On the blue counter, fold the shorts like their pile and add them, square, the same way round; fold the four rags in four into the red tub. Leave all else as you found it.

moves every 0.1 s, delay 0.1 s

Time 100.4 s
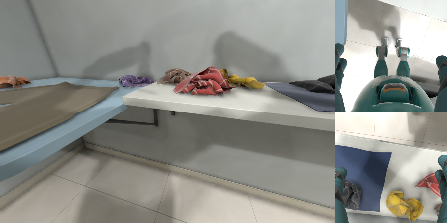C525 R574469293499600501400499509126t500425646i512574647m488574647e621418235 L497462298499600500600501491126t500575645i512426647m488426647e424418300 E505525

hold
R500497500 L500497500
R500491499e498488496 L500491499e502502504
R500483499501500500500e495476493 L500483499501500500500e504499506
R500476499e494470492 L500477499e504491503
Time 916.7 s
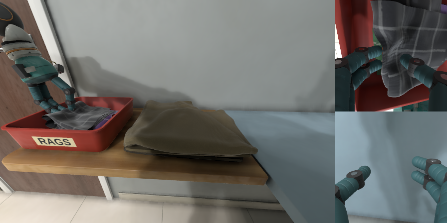C524 R619506276500600500483500599059t500461646i512538647m488538647e624450202 L418538330528596499596472497025t500521645i512480647m488480647e370449272 E530525

L500500500500501501500
L500500500501501501500
L500500500501500501500
hold
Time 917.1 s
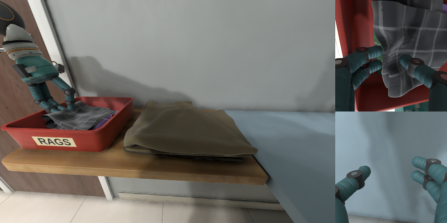C524 R619506276500600500483500599059t500461646i512538647m488538647e624450202 L418538330526597499596474496024t500521645i512480647m488480647e370448272 E530525

hold
L500502500
L500503500499500500500
L500503500
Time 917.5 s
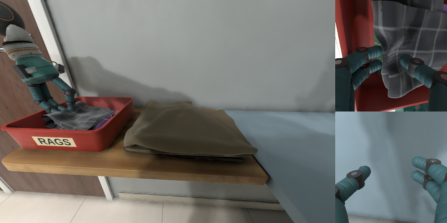C524 R619506276500600500483500599059t500461646i512538647m488538647e624450202 L418539330526597500597474496024t500521645i512480647m488480647e370448272 E530525

L500502500499499500500
hold
L501501499
hold
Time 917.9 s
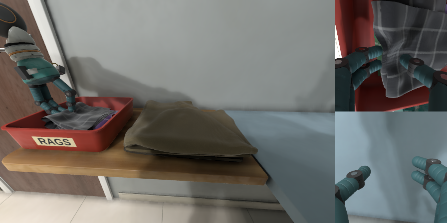C524 R618506276500600500483500599059t500461646i512538647m488538647e624450202 L418539330526597499597474497024t500521645i512480647m488480647e370448273 E530525

L500500500
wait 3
Lt500496500i500505500m500505500
hold
Lt500496500i500505500m500506500
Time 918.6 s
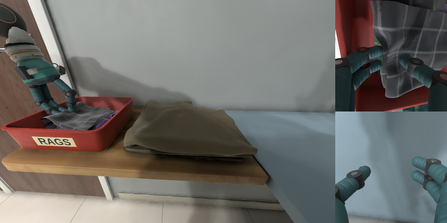C524 R619506276500600500483500599059t500461646i512538647m488538647e624450202 L418540330526597499597474497021t500519645i512482647m488481647e370448273 E530525

Lt500496500i500505500m500506500
Lt500496500i500505500m500506500
Lt500496500i500505500m500506500
Lt500496500i500505500m500506500
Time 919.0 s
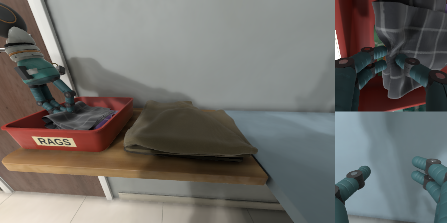C524 R619506276500600500483500599059t500461646i512538647m488538647e624450202 L418540330526597499597474497010t500515645i512488647m488488647e370448273 E530525

Lt500496500i500505500m500506500
Lt500496501i500505500m500506500
Lt500496501i500505500m500506500
Lt500495500i500506500m500506500
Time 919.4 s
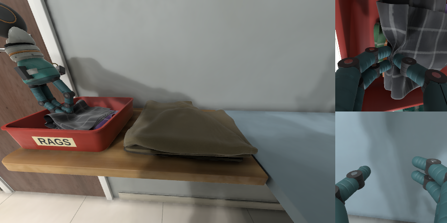C524 R619506276500600500483500599059t500461646i512538647m488538647e624450202 L418540330526597499597474497000t500511646i512492647m488494647e370448273 E530525

Lt500493499i500507499
Lt500496498i500503498m500504498
Lt500484492i500512494m500513493
Lt500474485i500520489m500522488
Lt500467480i500526486m500527485
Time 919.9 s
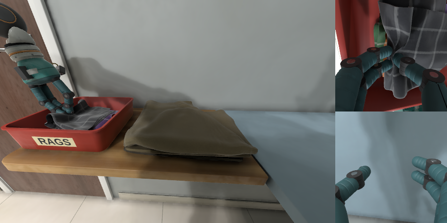C524 R619506276500600500483500599059t500461646i512538647m488538647e624450202 L418540330526597499597474497000t500510647i512494647m488496648e370448273 E530525

Lt500468480m500526485
hold
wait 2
L501497500
L502493500
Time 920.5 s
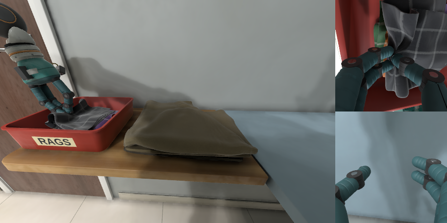C524 R619506276500600500483500599059t500461646i512538647m488538647e624450202 L418540330526597499597474497000t500509646i512495647m488497648e370448273 E530525

L503488500501500501500
L504485499
L504484499e498503495
L505484500
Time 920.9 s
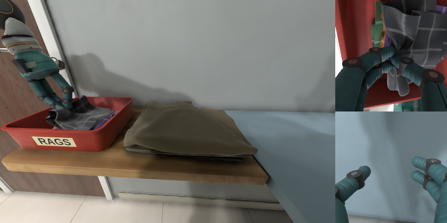C524 R619506276500600500483500599059t500461646i512538647m488538647e624450202 L420534329525597499597475497000t500508646i512497647m488497648e369448271 E530525

L505484500500501501500
L505485500
L505485500
L506485499
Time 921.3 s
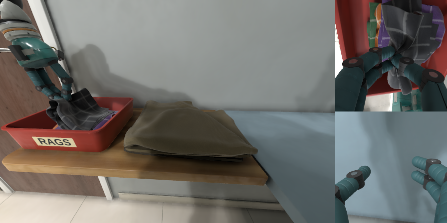C524 R619506276500600500483500599059t500461646i512538647m488538647e624450202 L422528329524597499597476496000t500508646i512497647m488497648e369448270 E530525

L508485499500500501500
L509486500500500502500
L509486500
L510486500500500501500
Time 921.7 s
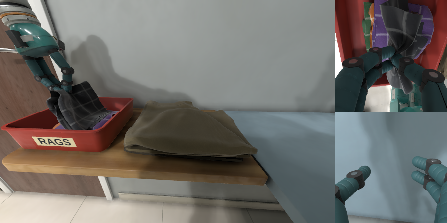C524 R619506276500600500483500599059t500461646i512538647m488538647e624450202 L425521329522598500597478496000t500508646i512497647m488497648e369448271 E530525

L510486500500500501500
L509486499500500502500e501502505
L509486499
L509486500500500501500
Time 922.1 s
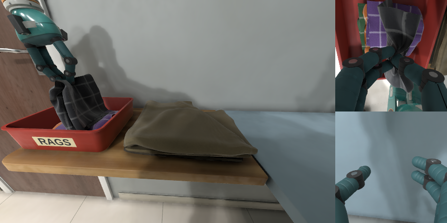C524 R618506276500600500483500599059t500461646i512538647m488538647e624450202 L429515329520598500598480496000t500508646i512497647m488497648e370448272 E530525

L509486500499500501500
L509486499499500502500
L508486499500500502500
L508486500500500502500
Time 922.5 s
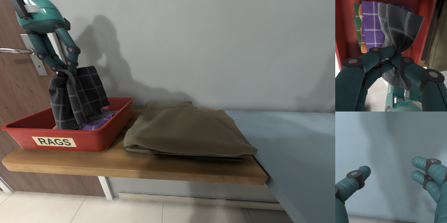C524 R618506276500600500483500599059t500461646i512538647m488538647e624450202 L433509329518598499598482496000t500508646i512497647m488497648e371447275 E530525

L508486500500500503500
L507485500500500503500
L507485499500500503500
L507485499500500503500
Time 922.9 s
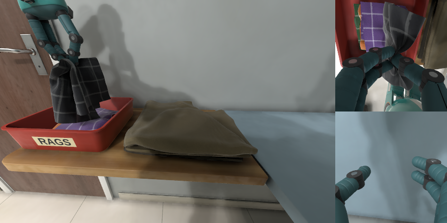C524 R619506276500600500483500599059t500461646i512538647m488538647e624450202 L436502329514599500599486496000t500508646i512497647m488497648e373446279 E530525

L507485500500500503500
L507485500500500503500i500522487
L506485500500500503500
L507485500500500503500
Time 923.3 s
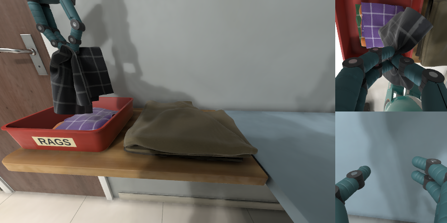C524 R619506276500600500483500599059t500461646i512538647m488538647e624450202 L439495329509600500600491496000t500508646i512497647m488497648e375445283 E530525

L507485499500500503500
L507485499500500503500
L507485500500500504500
L507485500500500504500
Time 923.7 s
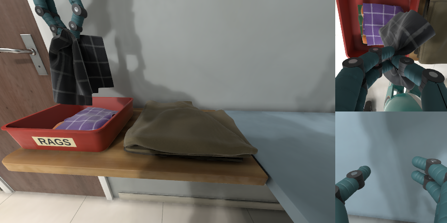C524 R618506276500600500483500599059t500461646i512538647m488538647e624450202 L442489328504600500600496496000t500508646i512497647m488497648e378444288 E530525

L505488500
L504492500500500501500
L502496499
hold
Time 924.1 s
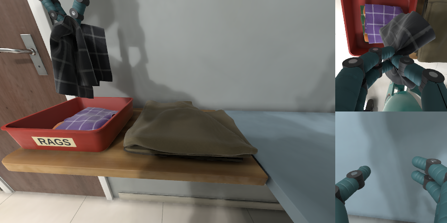C524 R618506276500600500483500599059t500461646i512538647m488538647e624450202 L444483328500600500600500496000t500508646i512497647m488497648e381443292 E530525

L500500500
hold
hold
hold
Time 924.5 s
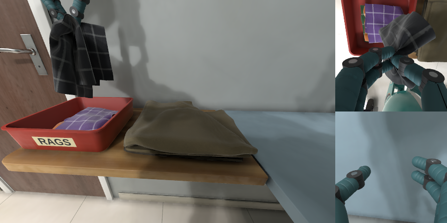C524 R618506276500600500483500599059t500461646i512538647m488538647e624450202 L444483328500600500600500496000t500508646i512497647m488497648e381443293 E530525

hold
hold
hold
hold
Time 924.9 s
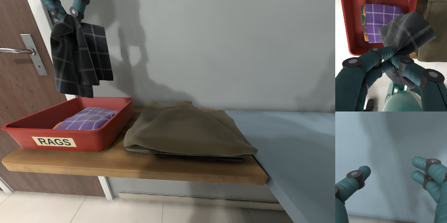C524 R618506276500600500483500599059t500461646i512538647m488538647e624450202 L444483328500600500600500496000t500508646i512497647m488497648e381443293 E530525

hold
hold
hold
hold
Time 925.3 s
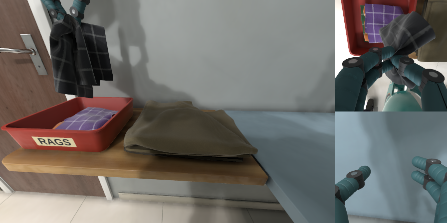C524 R619506276500600500483500599059t500461646i512538647m488538647e624450202 L444483328500600500600500496000t500508646i512497647m488497648e381443293 E530525

hold
hold
hold
hold
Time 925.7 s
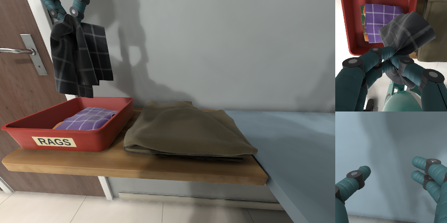C524 R619506276500600500483500599059t500461646i512538647m488538647e624450202 L444483328500600500600500496000t500508646i512497647m488497648e381443293 E530525

hold
L506500499
L512499498
L519498497500501501500
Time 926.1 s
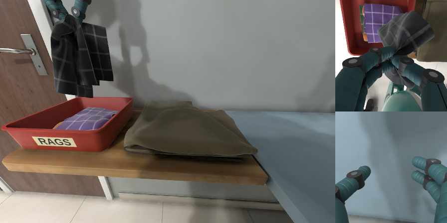C524 R618506276500600500483500599059t500461646i512538647m488538647e624450202 L446483328500600500600500496000t500508646i512497647m488497648e382443293 E530525

L524498496500502500500
L527498496
L526498496500501500500
L526498496
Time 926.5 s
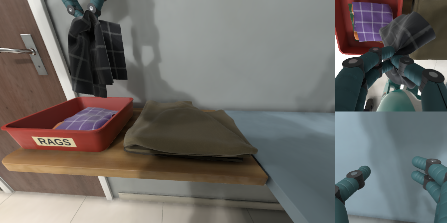C524 R618506276500600500483500599059t500461646i512538647m488538647e624450202 L457482326500600500600500494000t500508646i512497647m488497648e388442300 E530525

L526498496500501500500e519493515
L527498496499502500500
L527498495
L526499495500501499500
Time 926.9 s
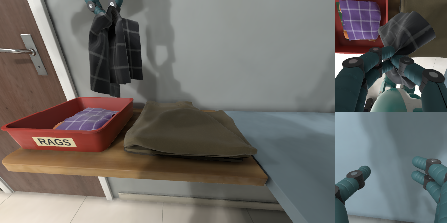C524 R618506276500600500483500599059t500461646i512538647m488538647e624450202 L468482325499600500600501492000t500508646i512497647m488497648e397439307 E530525

L526498496
L526497496500501500500
L526498496500502500500
L527498496
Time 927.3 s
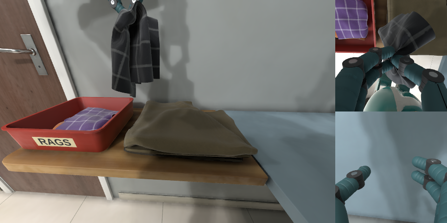C524 R619506276500600500483500599059t500461646i512538647m488538647e624450202 L480481323499600500600501490000t500508646i512497647m488497648e406438313 E530525

L527498496500501500500e523494509
L526498495500501500500e525494508
L526498495500502500500e525494507
L526498496500503499500
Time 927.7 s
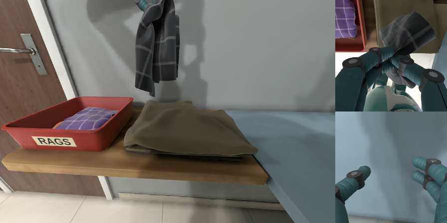C524 R619505276500600500483500599059t500461646i512538647m488538647e624450202 L492480321499600500599501488000t500508646i512497647m488497648e418435318 E530525

L526499496500503499500
L526500495500503500500
L527499495500504500500
L527499495500504500500
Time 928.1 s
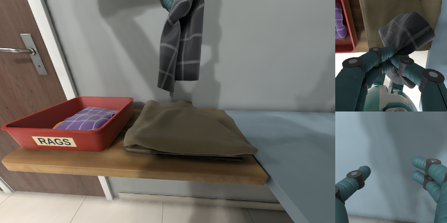C524 R619505276500600500483500599059t500461646i512538647m488538647e624450202 L504479319500600500599500483000t500508646i512497647m488497648e429434321 E530525

L526499495500504500500
L526499495500504499500
L526499495500504499500
L526500495500504500500
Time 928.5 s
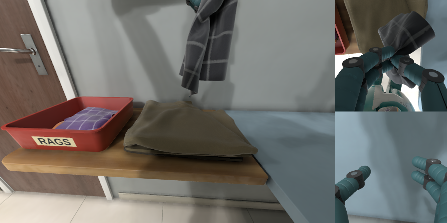C524 R618505276500600500483500599059t500461646i512538647m488538647e624450202 L516479316500600500597500477000t500508646i512497647m488497648e441433322 E530525

L526500495500504500500
L526499495500504500500
L526499495500504499500e526497496
L526499495500504499500e526497495
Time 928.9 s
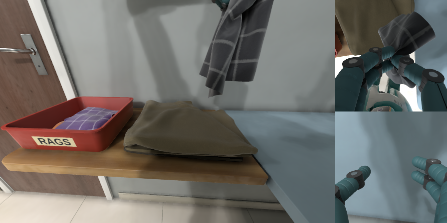C524 R619505276500600500483500599059t500461646i512538647m488538647e624450202 L527478314499600500596500471000t500508646i512497647m488497648e453433322 E530525

L525499495500504500500e525499495
L520499496500503500500e519498495
L514500498500502500500e515499496
L507501499
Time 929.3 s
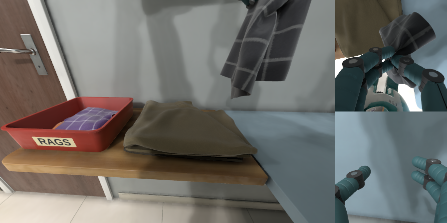C524 R619505276500600500483500599059t500461646i512538647m488538647e624450202 L537478312500600500594500466000t500508646i512497647m488497648e463432319 E530525

L502501500
L500498500501500499500
hold
hold
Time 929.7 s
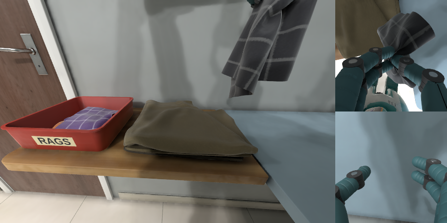C524 R618505276500600500483500599059t500461646i512538647m488538647e624450202 L538478312500600500594500466000t500508646i512497647m488497648e465432319 E530525

hold
hold
B500500496
B499500486
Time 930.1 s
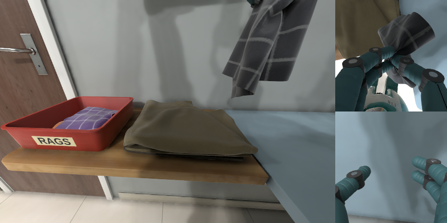C524 R619505276500600500484500599059t500461646i512538647m488538647e624450202 L538478312500600500594500466000t500508646i512497647m488497648e465432319 E530525

B499501473
B498501460
B497501450
B497501441
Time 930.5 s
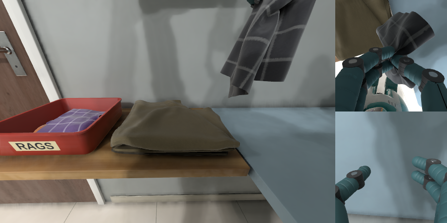C525 R621501279500600500484500599059t500461646i512538647m488538647e627446207 L541474315500600500594500466000t500508646i512497647m488497648e465428322 E530525

B497501434
B497502429
B497502427
B497502427
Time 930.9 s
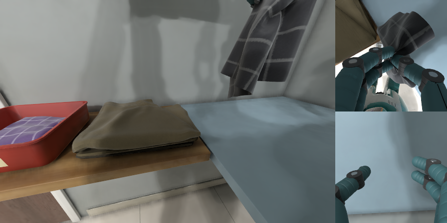C526 R621502273500600500486500599059t500461646i512538647m488538647e626447203 L542475311500600500593500464000t500508646i512497647m488497648e466429319 E530525

B496502428
B496501432
B497501438
B498501446
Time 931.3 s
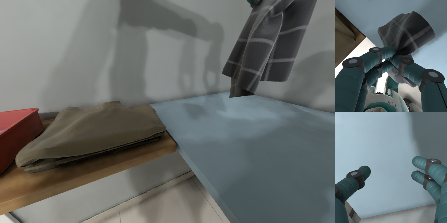C525 R621503274500600500485500599059t500461646i512538647m488538647e625448203 L541476312500600500593500464000t500508646i512497646m488497648e465429320 E530525

B498501457
B499501468
B499501480
B500500492
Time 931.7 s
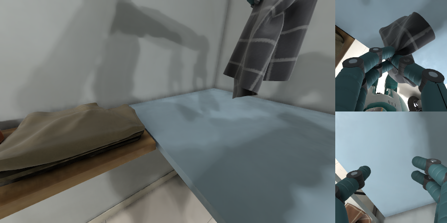C525 R618502274500600500484500599059t500461646i512538647m488538647e624447201 L538475311500600500594500465000t500508646i512497646m488497648e464429318 E530525

hold
hold
hold
hold
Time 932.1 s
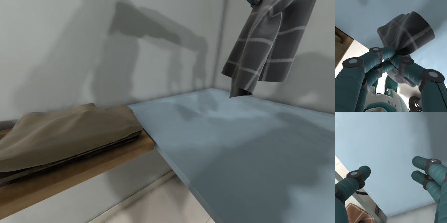C525 R618502275500600500483500599059t500461646i512538647m488538647e623447201 L537475312500600500594500466000t500508646i512497646m488497648e464429318 E530525

hold
E499500
E486493
E459480
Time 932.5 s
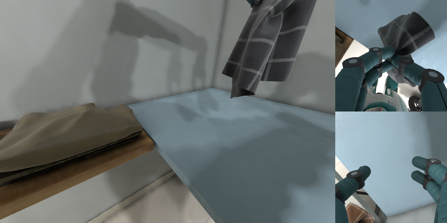C525 R618502276500600500483500599059t500461646i512538647m488538647e624447201 L537475312500600500594500466000t500508646i512497646m488497648e464429318 E530525

E426464
E401452
E393448
E405454
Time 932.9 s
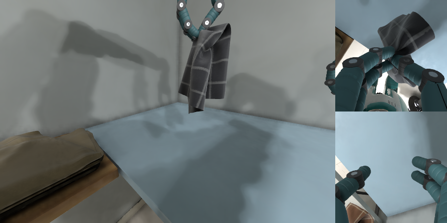C518 R602506305500600500459500591059t500461646i512538647m488538647e627451235 L515479320500600500600500491000t500508646i512497646m488497648e442433307 E512516

E435469
hold
hold
hold
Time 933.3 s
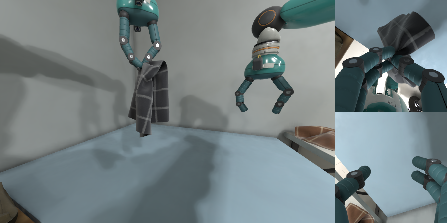C509 R571508338500600500431500572059t500461646i512538647m488538647e618452280 L485480323500600500597500525000t500508646i512497646m488497648e421434287 E496508

hold
hold
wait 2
R498499500499502503500t500502500i500498500m500498500 L500499502500502500500
R495498500498504507500t500510500i500490500m500490500 L501498504500505501500
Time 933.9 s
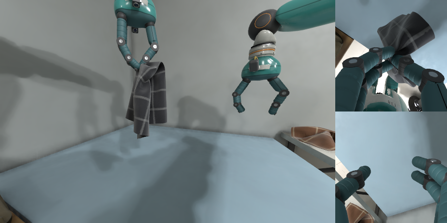C508 R570508339499600500430500571059t500461646i512538647m488538647e618453282 L483480323500600500597500526000t500508646i512497646m488497648e420434286 E495508

R493498500497506510500t500512500i500488500m500488500 L502497506501509501500
R491497500496508513500t500512500i500488500m500488500 L502496507501511501500
R491497500496509514500t500504499i500497499m500497499 L502496507501511501500
R490497499496508514500t500514496i500489498m500490498 L502496508501511501500
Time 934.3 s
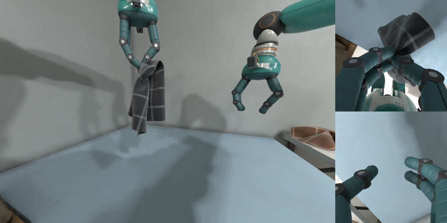C508 R566506339482598495438493578036t500473646i512526647m488526647e619454281 L484479325498600501599501513000t500508646i512497646m488497648e422434286 E495508

R490497499496508514500t500503499i500498499m500498499 L502496508501512501500
R490497499496509514500t500511497i500491498m500491498 L502496508501512501500
R490498499495509514500t500497502i500501501m500500501 L502496508501511501500
R490498499495508514500t500504500i500496500m500496500 L501496508501511501500
